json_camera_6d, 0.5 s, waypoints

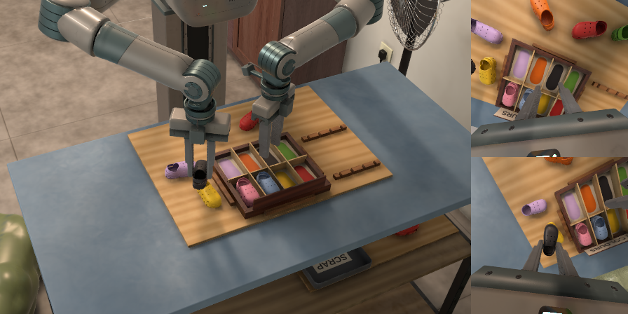R -83 33 1451, -4 74 67, 99 11 -7, 33. L 87 -27 1574, -3 74 67, 55 -55 64, 46. Base. Camera 1118, 4 -74 -68
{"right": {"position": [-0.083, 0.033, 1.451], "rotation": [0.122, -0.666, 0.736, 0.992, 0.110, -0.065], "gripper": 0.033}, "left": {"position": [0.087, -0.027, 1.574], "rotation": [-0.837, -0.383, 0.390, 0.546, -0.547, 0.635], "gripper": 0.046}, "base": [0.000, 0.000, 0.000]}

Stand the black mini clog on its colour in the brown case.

{"right": {"position": [-0.023, -0.006, 1.497], "rotation": [0.897, -0.275, 0.347, 0.441, 0.623, -0.645], "gripper": 0.029}, "left": {"position": [0.097, -0.114, 1.670], "rotation": [-0.961, 0.160, -0.225, -0.274, -0.659, 0.700], "gripper": 0.046}, "base": [0.000, 0.000, 0.000]}
